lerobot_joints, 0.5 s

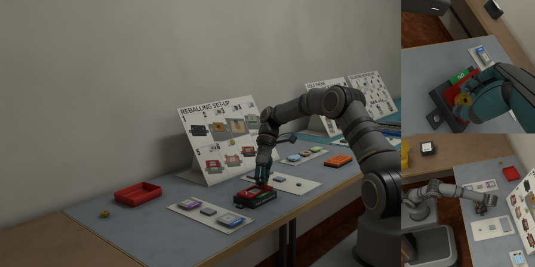R joints 36 43 20 70 16 90 -127, 479 -98 50, 0 -1 -100, -26 96 0, 17, tips 13 24 105, 17 55 105, 3 53 105. Torso joints 391. Base. Camera -229 838 487, 71 -67 -23, -69 -72 -5
{"j1.pos": 35.5, "j2.pos": 43.3, "j3.pos": 20.0, "j4.pos": 70.4, "j5.pos": 16.4, "j6.pos": 89.6, "j7.pos": -126.6, "grip.pos": 21, "thumb_x.pos": 13.3, "thumb_y.pos": 24.0, "thumb_z.pos": 104.5, "index_x.pos": 17.5, "index_y.pos": 54.5, "index_z.pos": 105.2, "middle_x.pos": 2.9, "middle_y.pos": 53.2, "middle_z.pos": 105.3, "t1.pos": 390.7, "forward.pos": 0.0, "left.pos": 0.0, "turn_left.pos": 0.0}

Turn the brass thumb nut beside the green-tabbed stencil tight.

{"j1.pos": 39.9, "j2.pos": 17.3, "j3.pos": 15.5, "j4.pos": 109.1, "j5.pos": 42.0, "j6.pos": 42.2, "j7.pos": -89.1, "grip.pos": 3, "thumb_x.pos": 14.1, "thumb_y.pos": 42.2, "thumb_z.pos": 98.5, "index_x.pos": 16.7, "index_y.pos": 41.8, "index_z.pos": 101.2, "middle_x.pos": 3.3, "middle_y.pos": 46.9, "middle_z.pos": 102.5, "t1.pos": 390.6, "forward.pos": 0.1, "left.pos": 0.0, "turn_left.pos": 0.0}
